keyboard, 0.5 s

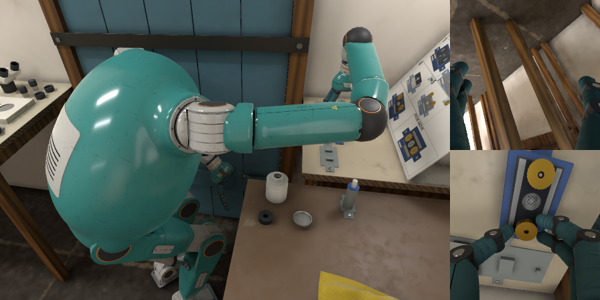R 344 546 844, -1 100 1, -100 -1 -7, 26, tips 0 -22 145, 12 21 147, -12 22 147. L 16 896 836, 60 72 -35, 77 -40 50, 126, tips 0 75 145, 12 -74 147, -12 -74 147. Base. Camera 1353, -3 63 78, 100 5 0

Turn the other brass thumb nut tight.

R> a1 w1 q60 l1
